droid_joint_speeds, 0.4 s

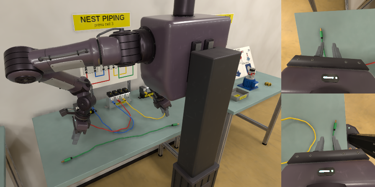R joints 88 -1 -132 117 -73 -12 120, 243 -118 93, 2 -37 -93, -100 4 -3, 27. L joints 77 75 -121 121 -65 -44 37, 292 394 90, 9 37 -93, 99 -17 3, 27. Torso joints 899. Base. Camera -472 514 702, 75 -48 -46, -54 -84 1

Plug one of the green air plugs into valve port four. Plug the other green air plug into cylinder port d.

[-0.19, 0.16, -0.11, -0.05, 0.10, -0.03, 0.29, 0.75, -0.14, -0.03, -0.04, -0.20, 0.05, 0.06, 0.28, 0.75, 0.001, 0.000, 0.000, 0.000]
